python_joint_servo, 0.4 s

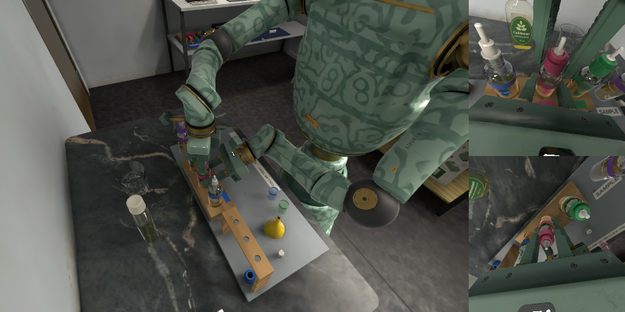R joints 71 8 -72 77 101 -119 134, 505 -15 127, 0 0 -100, -51 -86 0, 31. L joints 54 15 -95 97 8 -89 119, 503 -15 71, 87 -15 -47, -17 -99 0, 37. Torso joints 322. Base. Camera 645 369 607, -35 -57 -74, -88 47 6
right.servo_j([1.234, 0.145, -1.252, 1.348, 1.766, -2.078, 2.331])
right.gripper.move(0.031)
left.servo_j([0.936, 0.268, -1.656, 1.692, 0.137, -1.551, 2.070])
left.gripper.move(0.037)
torso.move(0.322)
base.move(0.000, 0.000, 0.000)

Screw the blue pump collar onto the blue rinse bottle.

right.servo_j([1.238, 0.147, -1.253, 1.351, 1.772, -2.081, 2.343])
right.gripper.move(0.040)
left.servo_j([0.923, 0.266, -1.643, 1.703, 0.143, -1.582, 2.075])
left.gripper.move(0.055)
